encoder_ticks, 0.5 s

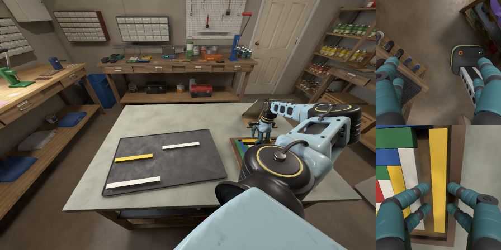R joints 81 111 -113 66 107 -69 -4, 138 -713 48, -7 7 -99, 69 -72 -10, 24, tips 19 -20 131, 19 21 131, -19 21 131, -19 -20 131. L joints 71 82 -46 107 -85 115 -64, 392 411 304, 0 0 -100, 0 -100 0, 112, tips 19 66 131, 19 -66 131, -19 -66 131, -19 66 131. Torso joints 725. Base. Head -47 42. Camera 107 -61 613, 50 -55 -67, -73 -68 0
2971,3309,768,2795,3262,1257,2005,24,19,-20,131,19,21,131,-19,21,131,-19,-20,131,2860,2979,1523,3268,1085,3357,1316,112,19,66,131,19,-66,131,-19,-66,131,-19,66,131,725,0,0,2048,1510,2526

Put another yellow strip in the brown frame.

2952,3295,778,2791,3266,1180,2009,26,19,-21,131,19,21,131,-19,21,131,-19,-21,131,2860,2979,1523,3269,1085,3357,1316,112,19,66,131,19,-66,131,-19,-66,131,-19,66,131,725,0,0,2048,1511,2526
